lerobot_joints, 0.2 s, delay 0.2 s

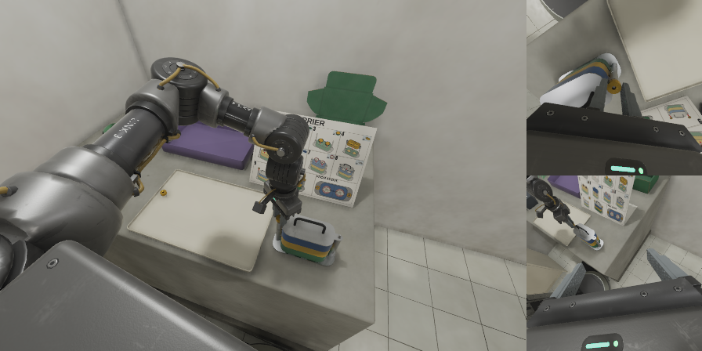R joints 111 81 -80 135 -63 17 -73, 433 -313 426, 45 55 -71, 77 -63 0, 110. L joints 92 20 -109 106 -72 -3 143, 477 147 139, 0 0 -100, 54 84 0, 25. Torso joints 832. Base. Camera 123 34 708, 62 29 -73, 43 -90 0
{"right_j1.pos": 111.4, "right_j2.pos": 80.9, "right_j3.pos": -80.3, "right_j4.pos": 135.5, "right_j5.pos": -62.6, "right_j6.pos": 16.8, "right_j7.pos": -72.6, "right_grip.pos": 100, "left_j1.pos": 91.9, "left_j2.pos": 20.4, "left_j3.pos": -109.1, "left_j4.pos": 106.3, "left_j5.pos": -71.8, "left_j6.pos": -3.5, "left_j7.pos": 142.7, "left_grip.pos": 22, "t1.pos": 832.0, "forward.pos": 0.0, "left.pos": 0.0, "turn_left.pos": 0.0}

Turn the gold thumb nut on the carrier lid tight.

{"right_j1.pos": 111.4, "right_j2.pos": 80.9, "right_j3.pos": -80.3, "right_j4.pos": 135.5, "right_j5.pos": -62.6, "right_j6.pos": 16.8, "right_j7.pos": -72.6, "right_grip.pos": 100, "left_j1.pos": 92.1, "left_j2.pos": 20.3, "left_j3.pos": -109.4, "left_j4.pos": 106.2, "left_j5.pos": -71.4, "left_j6.pos": -3.3, "left_j7.pos": 136.8, "left_grip.pos": 19, "t1.pos": 832.0, "forward.pos": 0.0, "left.pos": 0.1, "turn_left.pos": 0.0}
